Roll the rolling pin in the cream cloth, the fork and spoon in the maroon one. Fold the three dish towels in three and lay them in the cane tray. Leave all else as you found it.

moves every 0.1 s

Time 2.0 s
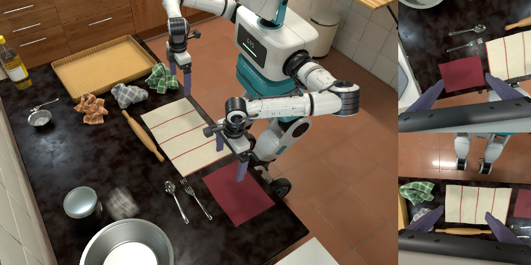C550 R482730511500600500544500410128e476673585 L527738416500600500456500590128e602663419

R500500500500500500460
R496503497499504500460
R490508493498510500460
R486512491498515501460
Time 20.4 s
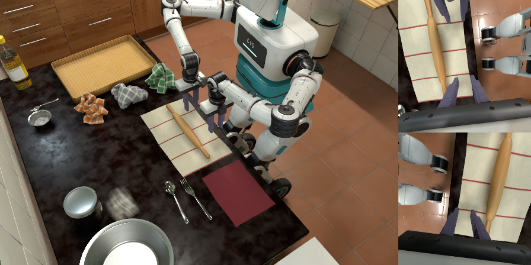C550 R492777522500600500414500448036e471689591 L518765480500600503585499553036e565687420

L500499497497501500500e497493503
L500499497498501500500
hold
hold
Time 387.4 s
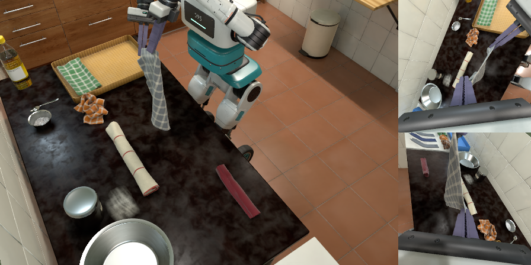C550 R442704526488576436402480494002e411669630 L459673489463592486537529588002e545654484

R478482515506492505500 L494507498508488501500e498500500
R478481514506493505500 L494508498508488501500
R478480514505493505500 L493508500507488501500
R479479512505493505500 L492510501507487501500
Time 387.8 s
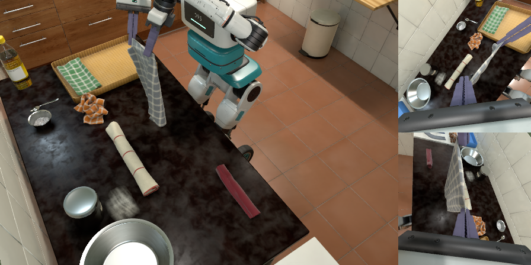C550 R435697531490580440405475482002e411668635 L456677489463592490521519596002e543654484

R478478512506493505500 L491510502508487501500
R479477511506493505500 L491511502509487502500
R479476509506492505500 L490511503508487502500
R481477508506493505500 L491511504507488501500
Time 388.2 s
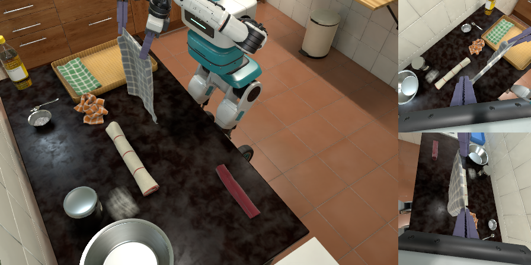C550 R425685535492584447411470466002e412665635 L451682492462592495499505600002e541656483

R487485506503496504500 L495508502504492500500
R494494503501499502500
hold
hold
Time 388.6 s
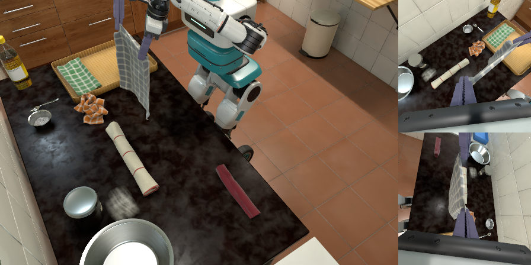C550 R424683536492585448412469463002e413663634 L450683493461592497494501600002e540657483

hold
hold
hold
hold
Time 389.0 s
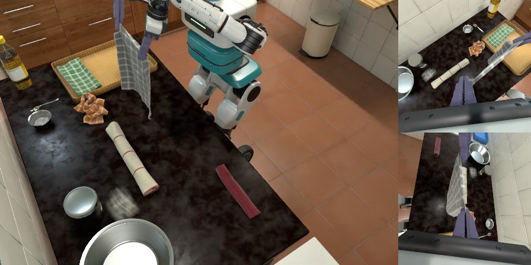C550 R424683536492585448412469463002e413663634 L450683493461592497494501600002e540657483

hold
hold
hold
hold
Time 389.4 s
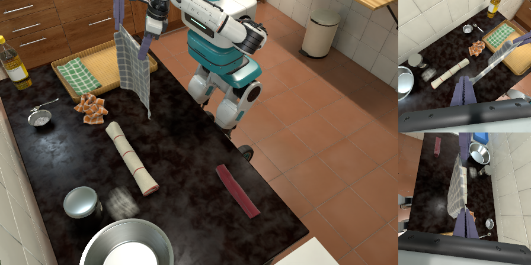C550 R424683536492585448412469463002e413663634 L450683493461592497494501600002e540657483

hold
hold
hold
hold
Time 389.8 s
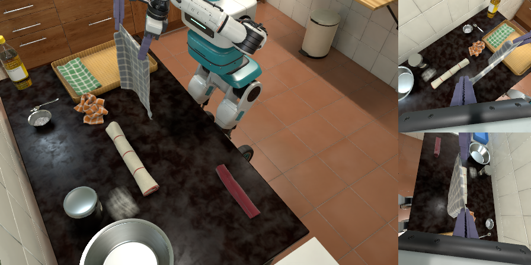C550 R424683536492585448412469463002e413663634 L450683493461592497494501600002e540657483

hold
hold
hold
hold
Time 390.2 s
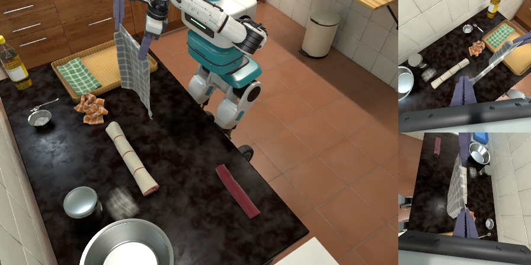C550 R424683536492585448412469463002e413663634 L450683493461592497494501600002e540657483

hold
hold
hold
hold
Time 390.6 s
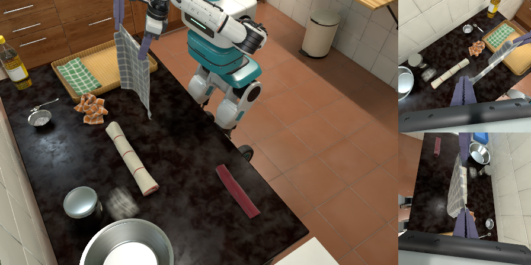C550 R424683536492585448412469463002e413663634 L450683493461592497494501600002e540657483

hold
hold
hold
hold
R486502495499502502500 L491504489497500500500
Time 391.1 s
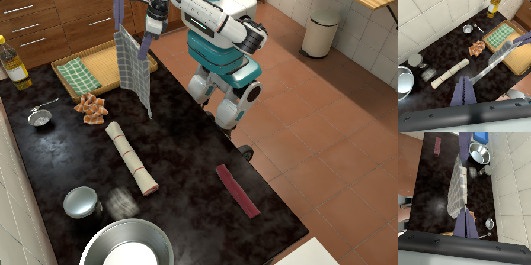C550 R424683536492585448412469463002e413663634 L450683493461592497494501600002e540657483

R475506488498503503500 L481507483496500500500e488500504
R472510486498504503500 L478512481495500500500e488501504
R475512488498503504500 L481514482494499501500
R479515489498503504500 L485517484495499502500
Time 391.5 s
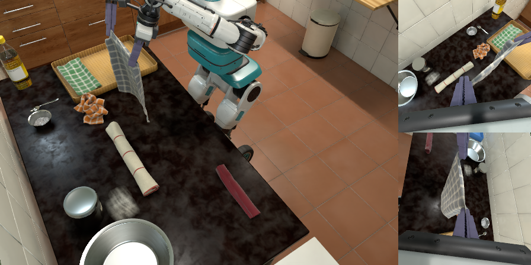C550 R414687531487584447413465466002e412666632 L440687487460591492494506600002e535658484

R482519491498503504500 L487520486496499502500
R485522494499502503500e496508503 L490524488497500501500
R490523497500502502500e497507504 L495525492497500501500
R500523503501501501500 L505525498498500499500
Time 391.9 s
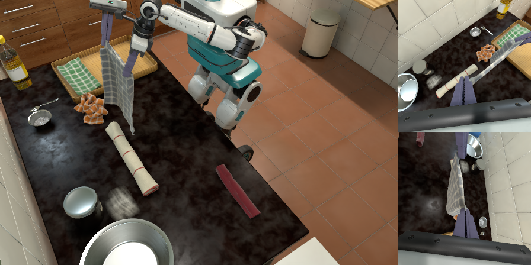C550 R409696527483582446413461468002e410669632 L435696484457589489493509599002e534662482

R509521509502500499500 L515523503500500497500
R514520512503499498500 L520522507501500496500
R516520513504499498500 L522522508501501495500e513504494
R517520513504499498500 L522522508501501494500
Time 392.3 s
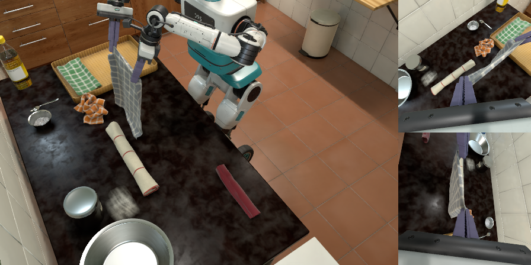C550 R414704531485584448413464466002e409672635 L441704487459591491493507600002e539666479

R516520513504499497500 L521521508502501494500
R516521513504499497500 L521522508502501494500
R516521513505499497500 L521522508502501494500
R516520513505499497500 L521522508502501494500
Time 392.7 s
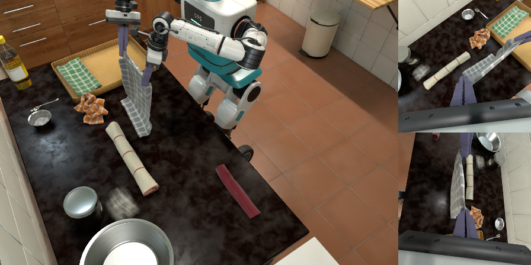C550 R423714536491588454413470461002e408675637 L450714492466594495495503600002e543669476

R516520513504499497500 L521521508501501494500
R516520513504499497500 L521521508501501494500
R516520512505499496500 L520522508502501494500e508504497
R515521512505499496500 L520522508502501494500
